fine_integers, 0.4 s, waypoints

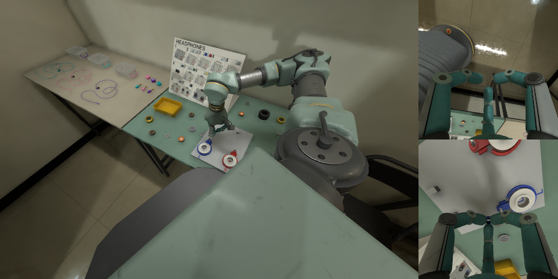R 359 -331 69, -1 -1 -100, 56 83 -1, 9, tips 0 -12 133, 11 6 133, -11 7 132. L 315 370 199, 0 0 -100, 43 91 0, 22, tips 0 19 133, 17 -10 132, -17 -9 133. Base. Head -41 55. Camera 79 -47 584, 42 -37 -82, -66 -75 0
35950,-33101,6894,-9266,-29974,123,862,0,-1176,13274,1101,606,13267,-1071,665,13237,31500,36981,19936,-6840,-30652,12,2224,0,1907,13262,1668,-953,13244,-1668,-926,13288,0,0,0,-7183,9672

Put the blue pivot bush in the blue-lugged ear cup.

36535,-30222,6501,-9232,-30001,15,0,0,-130,12520,-448,-245,12014,281,-132,12181,31447,36955,19912,-6987,-30651,27,2236,0,1814,13266,1677,-958,13238,-1642,-912,13279,3,6,4,-7163,9672
